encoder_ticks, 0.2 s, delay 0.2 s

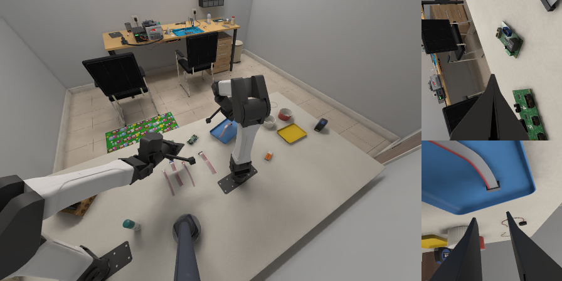R joints -19 7 113 48 126 70, 350 -470 63, -3 -62 -79, 100 -4 0, 32. L joints 61 11 123 -14 101 86, 297 -142 107, 58 -64 -50, -19 49 -85, 0. Camera -97 -41 638, 51 -34 -79, -55 -84 0
1835,2126,3336,2589,3487,2841,32,2738,2174,3448,1893,3196,3025,0

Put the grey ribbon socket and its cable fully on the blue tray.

1896,2101,3235,2758,3496,2890,32,2738,2174,3448,1893,3196,3025,0
